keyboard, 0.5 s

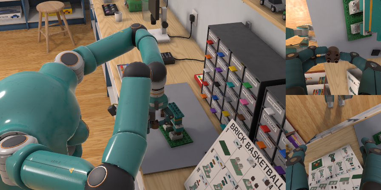R -16 678 730, 0 100 1, 18 -1 98, 126, tips 0 -75 146, 12 74 147, -12 74 147. L 41 832 1007, 0 100 -1, 100 0 5, 24, tips 0 21 128, 12 -20 130, -12 -20 130. Base. Camera 955, 0 57 82, 100 1 0

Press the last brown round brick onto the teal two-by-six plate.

L> d67 r35 w73 q14 x15
